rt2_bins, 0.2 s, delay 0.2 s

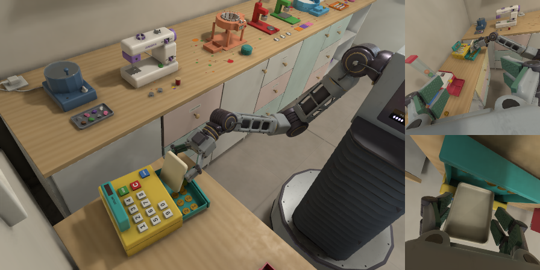R 706 -469 96, 93 3 -36, -3 100 0, 89. L 458 81 383, 39 -79 -47, -90 -44 -1, 112. Camera 1072 -66 818, -53 -45 -72, -71 70 8

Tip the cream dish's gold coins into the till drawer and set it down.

0 120 133 144 106 152 129 74 128 128 128 128 128 128 0
